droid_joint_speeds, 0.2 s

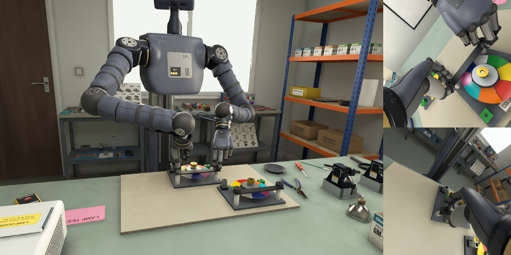R joints 51 34 -72 87 94 -94 -106, 406 -138 80, 0 0 -100, -91 42 0, 17, tips 11 31 124, 24 62 125, 6 64 125, -9 40 60, -21 40 55. L joints 23 25 -55 112 17 -71 27, 439 17 81, 0 1 -100, -82 57 0, 16, tips 20 -31 124, 23 -64 125, 6 -62 125, -10 -40 59, -21 -40 54. Torso joints 777. Base. Camera 1148 -489 444, -85 47 -24, 47 88 3

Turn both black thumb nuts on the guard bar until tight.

[0.04, -0.08, -0.03, -0.06, -0.04, -0.13, -0.15, 0.98, 0.000, 0.000, 0.000, 0.000, 0.000, 0.000, 0.000, 0.000, 0.000, 0.000, 0.000, 0.000, 0.000, 0.000, 0.000, -0.09, -0.08, 0.06, 0.03, -0.23, -0.13, 0.19, 0.99, -0.012, 0.001, -0.002, 0.000, 0.000, 0.000, 0.000, 0.000, 0.000, 0.000, 0.000, 0.000, -0.002, -0.005, -0.009, 0.000, 0.000, 0.000, 0.00]
